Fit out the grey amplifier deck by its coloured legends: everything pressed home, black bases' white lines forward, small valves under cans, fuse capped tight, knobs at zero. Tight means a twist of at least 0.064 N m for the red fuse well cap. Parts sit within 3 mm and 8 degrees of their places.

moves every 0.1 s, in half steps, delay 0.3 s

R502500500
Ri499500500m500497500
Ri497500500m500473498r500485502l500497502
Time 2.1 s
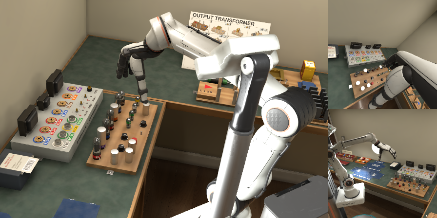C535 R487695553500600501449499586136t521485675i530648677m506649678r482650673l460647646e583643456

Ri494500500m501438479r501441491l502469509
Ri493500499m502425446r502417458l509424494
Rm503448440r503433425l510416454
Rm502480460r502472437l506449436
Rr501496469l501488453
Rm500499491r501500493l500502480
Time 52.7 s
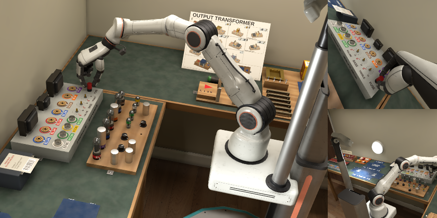C535 R436766661496600499403495477005t521547676i522585678m509562603r486557591l470556582e548673614

R502496496504542500500m500500496r500501496l500501497
R502496496502538498500m500500496r500501496l500501497
R502496498502536498500m500500496r500501496l500501497
R502496498502534500500m500500496r499501497l500501497
R502496496502532500500
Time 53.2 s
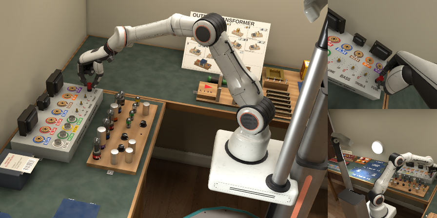C535 R436766661495600501404495528004t521548676i522585678m509562596r486558585l470557576e553663604

R502496496502532498500i503484495m500501497r499502498l500501499
R502496496502534498500
R502496496502536498500
R502496496500540498500
R502496498500550498500
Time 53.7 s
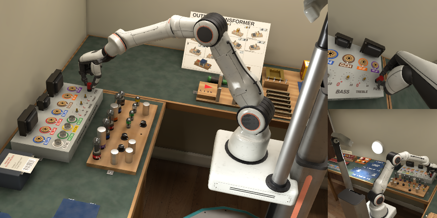C535 R436766661495600502418495557004t521548676i522585678m510562590r486559580l469559573e553661599

R500496498502556498500
R500496496502564498500
R500496496502570498500
R500496496502570498500
R500496498502568496500
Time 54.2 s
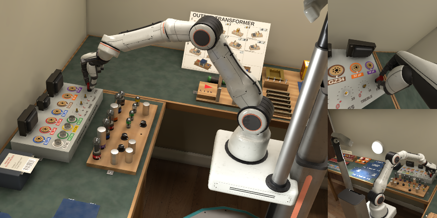C535 R436766661496600503449496586005t521548676i523585678m510563589r485560580l469559572e548663595

R500496498500568496500
R500496498500562498500
R502496498500548498500
R502496498500532498500
hold
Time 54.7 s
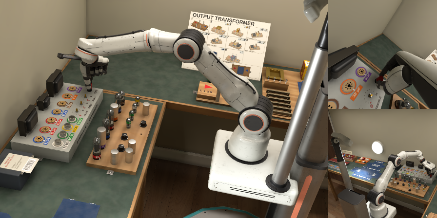C535 R436766661499600504512496599005t521548676i523585678m510563589r485560580l469559572e534678594

hold
hold
Rt501510497i501489497m500501500
Rt500503499i500497499m500501500
Rt500499500i500501500m500499500
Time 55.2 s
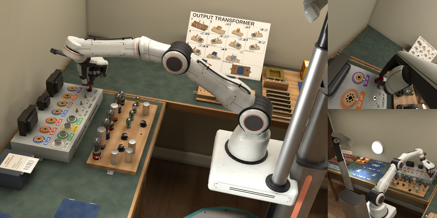C535 R436766661501600505537495593005t521548676i523585678m510563589r485560580l469559572e527689595

R502496498500496500500t500499500i500501500m500499500
R502496498500486500500t500498500i500501500
R502498498500474500500t500498500i500502500
R504498500500456500500t500494500i499506499m500500503r500499502l500499502
R504498500500440502500t500493500i499509499m499499509r500499505l501497504
R504496498500434502500t500494500i499506500m499499508r500499505l502496506
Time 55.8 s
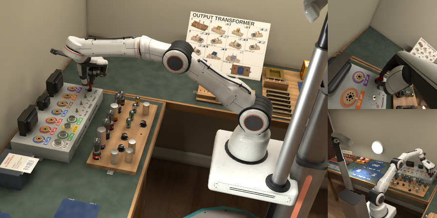C535 R436766661501600505532495595008t521546676i523587679m510563589r485560580l469559572e528687595

R504496498500432502500r500498509l501498507
R504498500500432502500m500500503
R504496500500432502500m500500503r500499506l500500502
R504496500498436504500m500500503l501500503
R504496500498444504500m500500503r500500502
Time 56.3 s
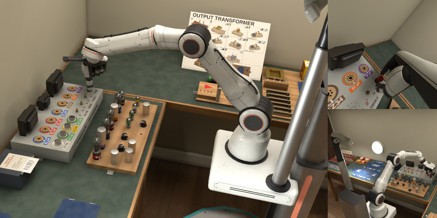C535 R436766661499600505471495596020t521538676i522596678m509561597r486557589l469555580e544666594

R504498502500450502500m500500503
R502498502500458502500m500500503l500500501
R504498502498464502500m500500503
R504496502498466502500m500501503
R502496502498466502500
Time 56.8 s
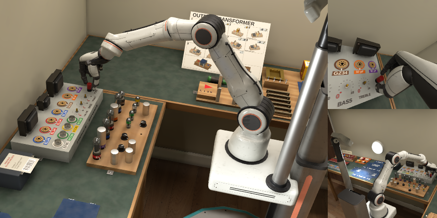C535 R436766660497600504428495570020t521537676i522596678m509561601r486557593l470556584e551662597

R502498502500468502500
R502500500498468502500
R504498500498464502500
R502498502498460502500
R502498502498456502500
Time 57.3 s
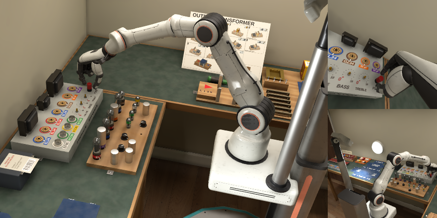C535 R436765661496600503410495543020t521537676i522596678m509561605r486557594l469555584e553662601

R500498500498450502500
R500498500498444502500
R502498500498436502500
R502500502496432502500
R502500500496434500500
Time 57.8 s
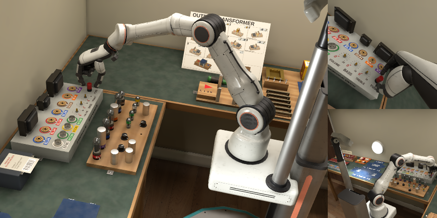C535 R436765661496600502400496504020t521537676i522596678m509561605r486557594l469555584e552666608

R502500500498440500500
R502498498498456500500
R504500498496472498500
R504500498496486498500
R502500500498496500500
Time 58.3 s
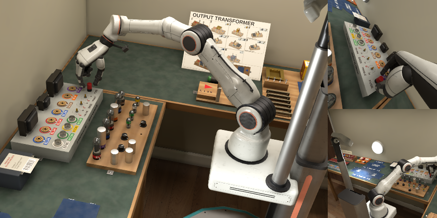C535 R436765661495600500416496446020t521537676i522596678m509561605r486557594l469555584e543684620

hold
hold
hold
Ri500498499
R502498498500502500500t501504500i500494499
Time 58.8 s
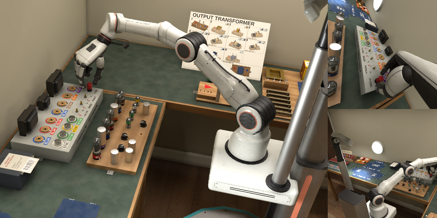C535 R436766661496600498424495436020t521537676i522596678m509561605r486557594l469555584e540692623

Ri500495500
R502498496500502500500t500504500
Rt500503500i500496500
R502496498500502500500t500503500i500495500
Rt500503500i500495500
R502498500500504500500t499504500i500495500
